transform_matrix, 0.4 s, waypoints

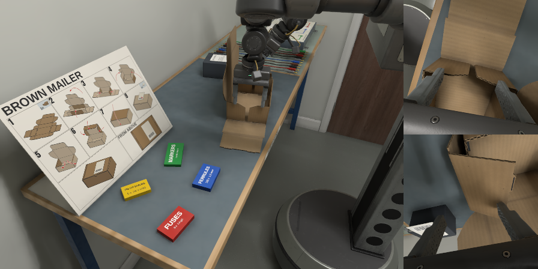R 492 -66 133, 54 5 -84, -9 100 0, 81. L 466 158 86, 0 0 -100, 100 9 0, 81. Base. Camera 339 984 566, 27 -75 -60, -94 -33 -1
right matrix: -0.834 -0.089 0.544 0.492 -0.073 0.996 0.050 -0.066 -0.546 0.002 -0.838 0.133; gripper: 0.081
left matrix: -0.094 0.996 -0.004 0.466 0.996 0.094 0.004 0.158 0.005 -0.003 -1.000 0.086; gripper: 0.081
base: 0.000 0.000 0.000

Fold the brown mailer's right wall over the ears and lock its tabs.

right matrix: -0.835 -0.059 0.547 0.502 -0.077 0.997 -0.010 -0.034 -0.545 -0.051 -0.837 0.090; gripper: 0.082
left matrix: -0.095 0.996 -0.003 0.466 0.996 0.095 0.005 0.159 0.006 -0.003 -1.000 0.075; gripper: 0.082
